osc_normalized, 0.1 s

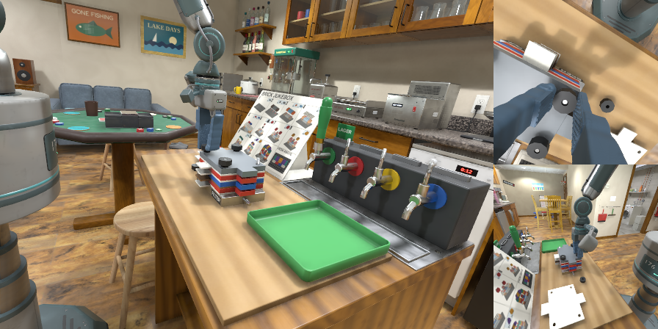R 515 -189 119, 1 1 -100, -15 99 0, 28. Camera 228 -828 295, 53 79 -30, 84 -53 10

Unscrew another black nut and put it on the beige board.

[-0.017, -0.011, 0.000, 0.000, -0.002, 0.354, 0.97]
